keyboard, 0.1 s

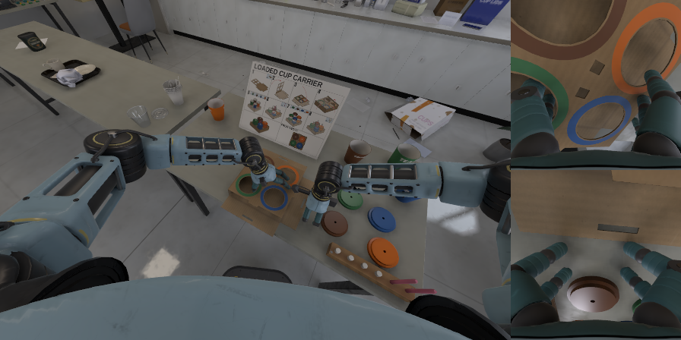R 208 622 231, 4 100 -7, 41 4 91, 63, tips 18 -40 123, 19 39 123, -19 40 124, -19 -40 123. L 59 595 327, 33 94 2, 94 -33 3, 112, tips 19 66 131, 19 -66 131, -19 -65 131, -19 66 131. Base. Head 6 56. Camera 631, 0 83 56, 100 0 0

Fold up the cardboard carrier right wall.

R> r1 s1 i1 l1 index 0 0 1 L> d1 B 0 0 -0.1
